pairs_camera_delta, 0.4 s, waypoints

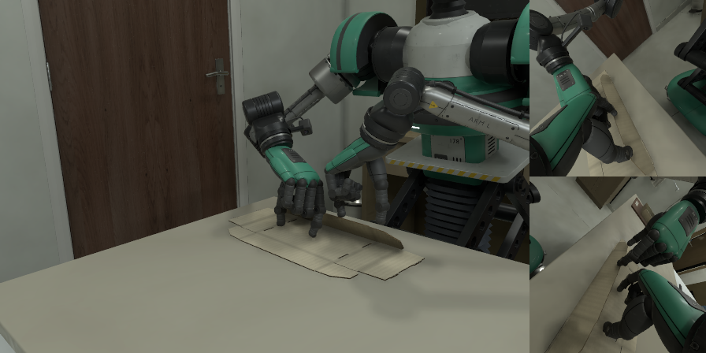R 57 84 869, -11 99 12, 67 16 -73, 41, tips 15 9 124, 16 85 125, 6 43 74, -10 40 66, -21 39 59. L 159 60 815, 10 98 18, 65 7 -75, 42, tips 15 -8 125, 12 -86 125, 6 -43 74, -10 -40 66, -21 -39 59. Base. Camera 319, -3 -97 -25

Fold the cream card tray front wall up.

R: position x=+2 y=+19 z=+8 rotation rx=+2.0 ry=+0.0 rz=-1.4 grip=+2 thumb thumb_x=+8 thumb_y=-1 thumb_z=+0 index index_x=+4 index_y=+2 index_z=+1 middle middle_x=+0 middle_y=+0 middle_z=-2 ring ring_x=+0 ring_y=+0 ring_z=-1 little little_x=+0 little_y=+0 little_z=+0 | L: position x=-9 y=+21 z=-3 rotation rx=-0.5 ry=+0.1 rz=-0.6 grip=-1 thumb thumb_x=+1 thumb_y=+1 thumb_z=+0 index index_x=-1 index_y=+1 index_z=+0 middle middle_x=+0 middle_y=+0 middle_z=-1 ring ring_x=+0 ring_y=+0 ring_z=+0 little little_x=+0 little_y=+0 little_z=+0 | base forward=+0 left=+0 turn_left=+0.0
